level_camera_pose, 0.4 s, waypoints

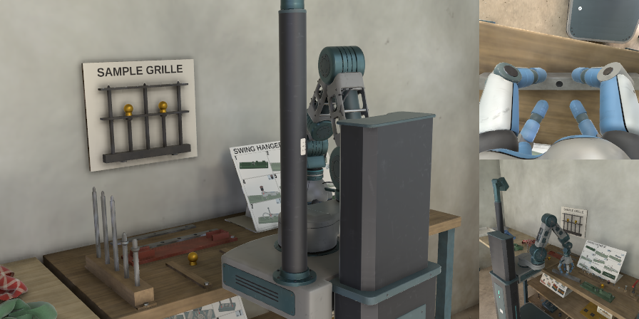R 207 541 1677, 0 100 1, -100 0 0, 59, tips 0 -39 158, 39 0 158, 0 39 158, -39 0 158. Base. Camera 600, 0 19 98, 100 2 0
R552635669500600501400500500059t500500500i500500500m500500500r500500500 B500500500

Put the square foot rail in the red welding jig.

R551644669500600500400500500058t500499500
